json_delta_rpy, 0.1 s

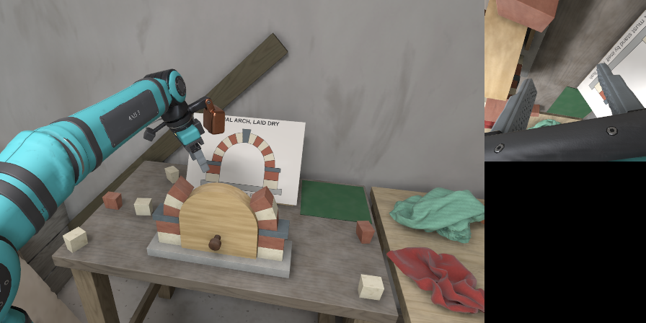R 542 -208 267, 13 -32 -94, 91 41 -1, 70. Base. Camera -253 -265 696, 88 -7 -48, -7 -100 2

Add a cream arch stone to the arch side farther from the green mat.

{"arm": {"position": {"x": 12.6, "y": 18.5, "z": -9.5}, "rotation": {"roll": 1.4, "pitch": 1.0, "yaw": 4.4}}}
